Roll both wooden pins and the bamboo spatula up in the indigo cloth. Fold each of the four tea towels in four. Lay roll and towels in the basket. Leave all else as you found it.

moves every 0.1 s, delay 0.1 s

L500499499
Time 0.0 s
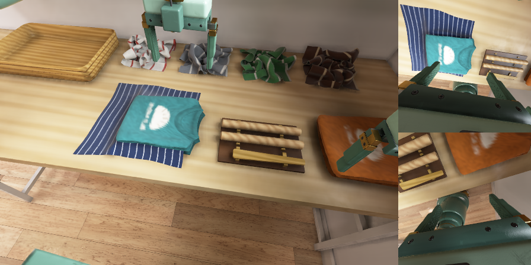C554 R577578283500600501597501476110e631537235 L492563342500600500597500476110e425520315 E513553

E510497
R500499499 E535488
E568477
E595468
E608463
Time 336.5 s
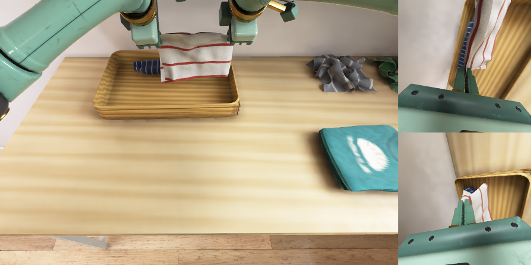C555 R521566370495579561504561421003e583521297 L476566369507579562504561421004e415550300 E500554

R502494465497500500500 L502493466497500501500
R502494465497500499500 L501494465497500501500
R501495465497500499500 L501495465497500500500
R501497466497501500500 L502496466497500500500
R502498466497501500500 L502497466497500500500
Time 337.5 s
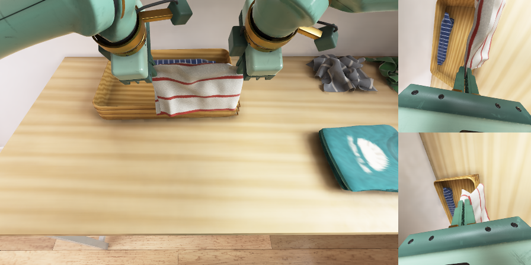C555 R522564333496586551504551414003e595513290 L477564332506585552504551414004e404539297 E500554

R501505474494500500500 L501505473494500500500e499493499
R501507478495500500500 L501508478494500500500e500500500
R501510482496500500500 L501510481495500500500e500501500
R501514485496500500500 L501514484496500500500
R501516487496501500500 L501515488497500500500
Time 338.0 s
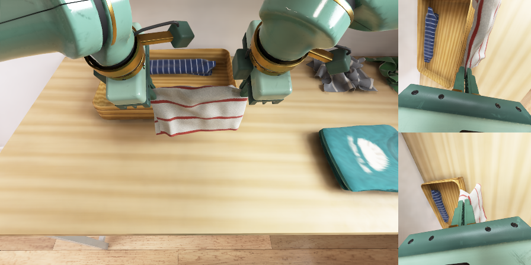C555 R523569321495590543504543410002e597514289 L477568319506590543504543410004e403537296 E500554

R500510493 L500510493
hold
L500500499499500500500
hold
hold
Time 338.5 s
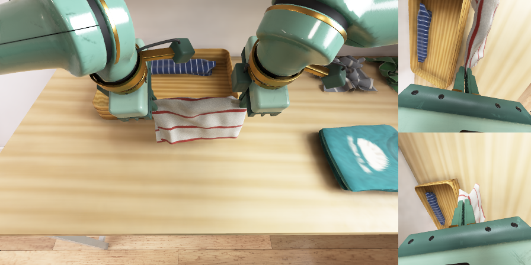C555 R523572318495591540503541409002e597516289 L477572317506591541504541409004e403539296 E500554

B501500500
B504500500
B509500500
B513500501
B516500501
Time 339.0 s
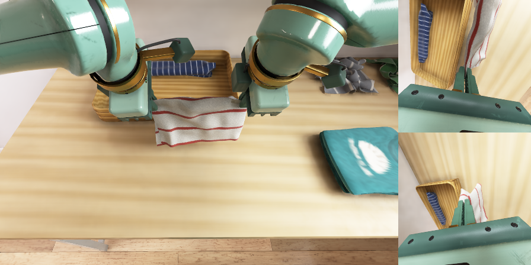C555 R523572319495591541503541409002e597516289 L477572317506591541504541409004e403539295 E500554

B519500501
B519500501
B518500501
B516500501
B512500500
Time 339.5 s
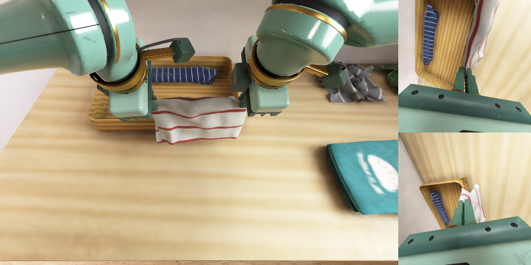C555 R523572319495591540503541409002e597516288 L477572317506591541504541409004e403539295 E500554

B508500500
hold
hold
hold
R500500499
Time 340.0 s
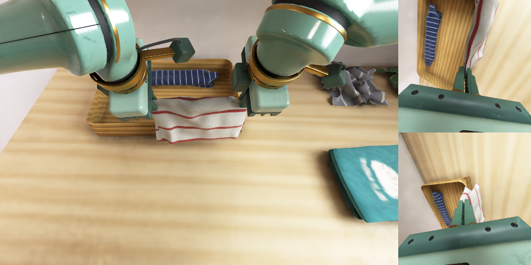C555 R523572319495591541503541409002e597516289 L477572317506591541504541409004e403539296 E500554

hold
hold
hold
hold
R501504506 L501504506
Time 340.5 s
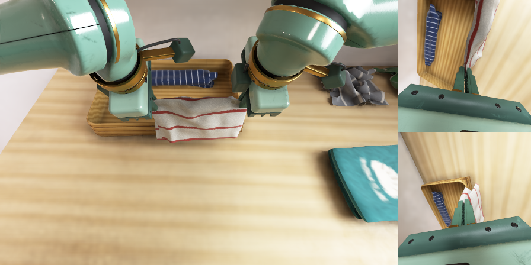C555 R522572318495591541503541409002e597516289 L477572317506591541504541409004e403539296 E500554

R501508512 L501508513
R501508515 L501509516
R501507516 L501507516
R500505517 L500506516500500501500
R499504518500500500500 L499505518
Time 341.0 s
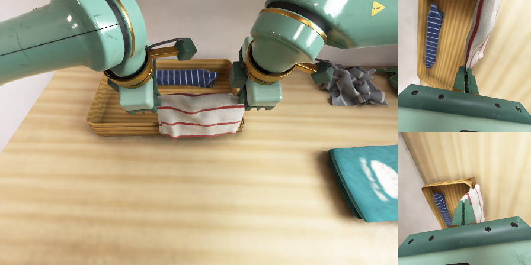C555 R523576326495591540503540409002e597519290 L478576324506591541504540409004e404543296 E500554

R499504519499500500500 L499504520499500500500
R499504520 L499503520
R500503521 L499504520
R500504521500500500500 L498505520500500500500e506512501
R499506520498500500500 L498506520498500500500
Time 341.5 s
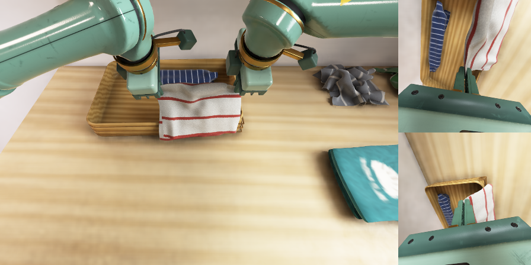C555 R523579337495592539504539408002e594521292 L478579336506592539503539408004e406548297 E500554

R498509520496500500500 L498509520496500500500
R499511521496500500500 L499511520496500500500
R499513520496500500500 L499514520496500500500
R499514519496500500500 L499515519496500500500
R499514518496500500500 L498515518496500500500
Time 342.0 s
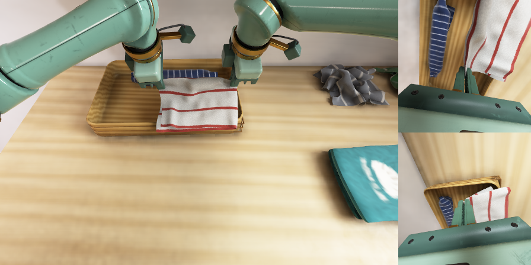C555 R522585349496595532504532405002e589525296 L477585347505595532503532405004e411553298 E500554

R499515516495500500500 L498515516496500500500
R499516515495500500500 L499516515495499500500
R499517515495500500500 L499518514495500500500
R500518514494500500500 L499519513495500500500
R500517512495500500500 L499518511494500500500
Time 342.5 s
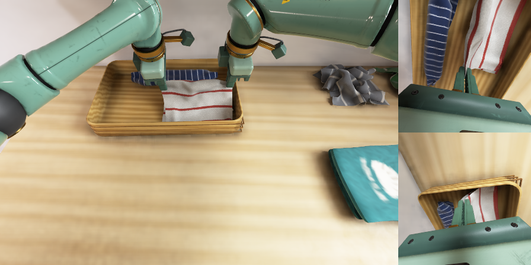C555 R522595358495598521504522402002e581531299 L477595356505597522503522402004e418556299 E500554

R499516510495500500500 L500516510494500500500
R499514509495500500500 L500515509495500500500
R500514508496501500500 L499514508496500500500
R500512508496501500500 L499512507496500500500
R500511507496500500500 L500511506496500500500
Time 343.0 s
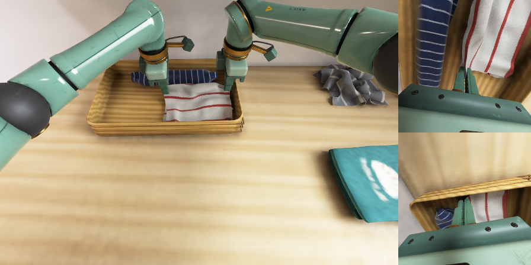C555 R522604364495599512503512401003e571537301 L477603362505599512503511401004e426558300 E500554

R500511506496500500500 L500511506496500500500
R500510504496500500500 L500510504497500500500
R500505502 L500505502498500500500
hold
hold
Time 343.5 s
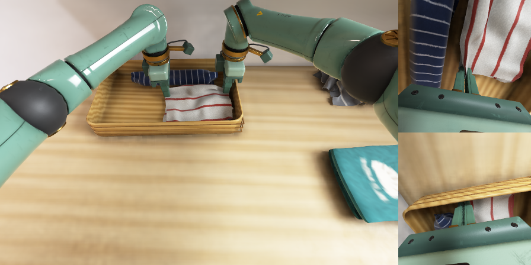C555 R522608366495600505503506400003e562541302 L477608365505600505503505400004e433558301 E500554

hold
R500500499499500500519 L499500499501499500518
R499499500499500500520 L499499499501499500519
R499496502501500500500 L499496501501500500500
R501492504502500499500 L499493504502500500500
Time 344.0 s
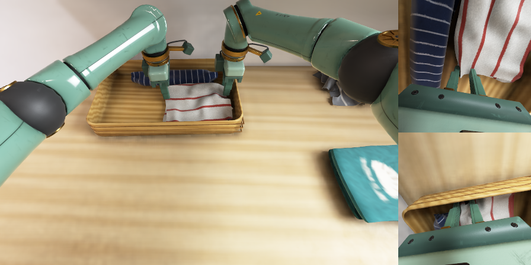C555 R522608366495600505503505400023e562541302 L477608365505600506504506400023e432559301 E500554

R502489505502500500500 L499489505502500500500
R501487505503500500504 L499486505502500500504
R501486503504500500500 L499485503503500500500
R502485501504500500504 L499485501505500500503
R502484499504500500500 L498485500505500500500
